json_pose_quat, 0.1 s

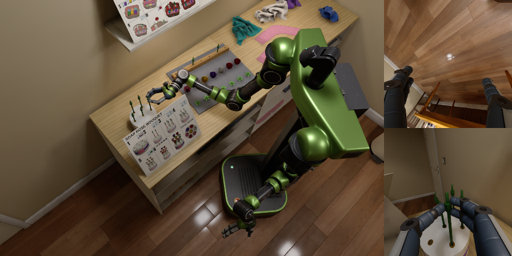R 705 -315 1024, 96 25 -11, 26 -97 0, 6, tips 0 -12 145, 12 12 147, -12 10 146. L 282 427 804, 33 34 -88, -94 6 -33, 126, tips 0 75 145, 12 -74 147, -12 -74 147. Base. Camera 546 596 2367, -4 -46 -88, -100 8 1
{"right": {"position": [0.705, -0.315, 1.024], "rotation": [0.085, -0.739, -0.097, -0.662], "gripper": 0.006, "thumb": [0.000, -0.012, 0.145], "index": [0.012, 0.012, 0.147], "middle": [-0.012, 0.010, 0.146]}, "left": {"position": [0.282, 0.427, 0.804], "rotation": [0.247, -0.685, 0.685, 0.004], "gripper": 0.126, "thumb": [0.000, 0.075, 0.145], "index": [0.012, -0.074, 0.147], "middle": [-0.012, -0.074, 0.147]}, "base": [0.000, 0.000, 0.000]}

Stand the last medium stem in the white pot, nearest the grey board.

{"right": {"position": [0.706, -0.315, 1.020], "gripper": 0.000, "thumb": [0.000, 0.009, 0.135], "index": [0.012, -0.009, 0.137], "middle": [-0.012, -0.008, 0.137]}}
